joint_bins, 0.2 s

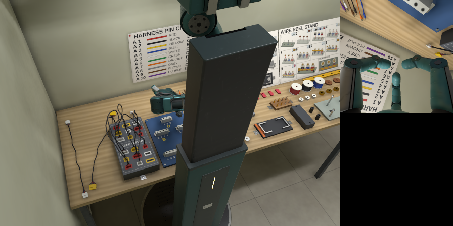R joints -67 -29 109 -54 -105 -3, 306 45 921, 78 2 -63, 3 100 6, 26, tips 0 -21 137, 18 11 136, -18 11 136. Torso joints 829. Base. Camera -630 386 1924, 61 -26 -75, -38 -93 2

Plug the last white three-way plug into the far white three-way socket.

154 151 104 101 153 72 45 128 128 128 128 128 128 128 128 128 128 128 128 128
